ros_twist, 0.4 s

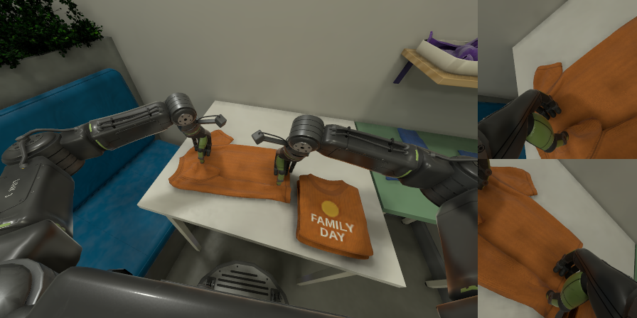R 424 -74 49, -32 1 -95, 95 1 -32, 37, tips 15 21 124, 21 72 125, 4 73 125, -13 73 121, -27 75 109. L 479 200 47, -32 0 -95, -95 0 32, 37, tips 15 -21 124, 21 -72 125, 4 -73 125, -12 -73 122, -27 -75 110. Base. Head 9 49. Camera 100 12 492, 65 10 -75, 15 -99 0

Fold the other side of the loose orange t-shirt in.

right_twist: {linear: {x: 0.056, y: -0.005, z: 0.080}, angular: {x: 0.00, y: -0.26, z: 0.00}}
right_gripper: {position: 0.037}
right_thumb: {thumb_x: 0.000, thumb_y: 0.000, thumb_z: 0.000}
right_index: {index_x: 0.000, index_y: 0.000, index_z: 0.000}
right_middle: {middle_x: 0.000, middle_y: 0.000, middle_z: 0.000}
right_ring: {ring_x: 0.000, ring_y: 0.000, ring_z: 0.000}
right_little: {little_x: 0.000, little_y: 0.000, little_z: 0.000}
left_twist: {linear: {x: 0.059, y: 0.001, z: 0.079}, angular: {x: 0.00, y: -0.27, z: 0.00}}
left_gripper: {position: 0.037}
left_thumb: {thumb_x: 0.000, thumb_y: 0.000, thumb_z: 0.000}
left_index: {index_x: 0.000, index_y: 0.000, index_z: 0.000}
left_middle: {middle_x: 0.000, middle_y: 0.000, middle_z: 0.000}
left_ring: {ring_x: 0.000, ring_y: 0.000, ring_z: 0.000}
left_little: {little_x: 0.000, little_y: 0.000, little_z: 0.000}
cmd_vel: {linear: {x: 0.000, y: 0.000}, angular: {z: 0.000}}
head: {pan: 0.00, tilt: 0.00}
